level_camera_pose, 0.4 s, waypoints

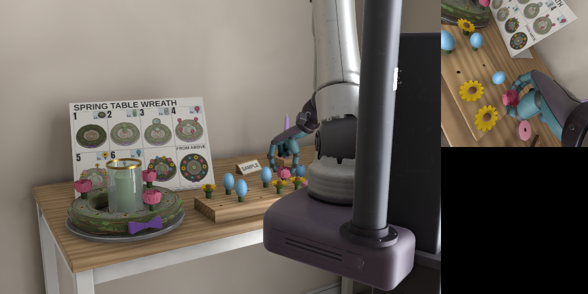R 181 392 1362, 0 100 0, -85 0 53, 34, tips 15 21 124, 24 70 125, 6 69 125, -10 40 64, -21 39 58. Base. Camera 1273, 0 23 97, 100 1 0
R545598591500600500415500553034t500500500i500500500m500500500r500500500l500500500 B500500500

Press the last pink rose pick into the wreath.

R545587590500600500415500553018t501521495i499489498m500489497r500500496l501500497
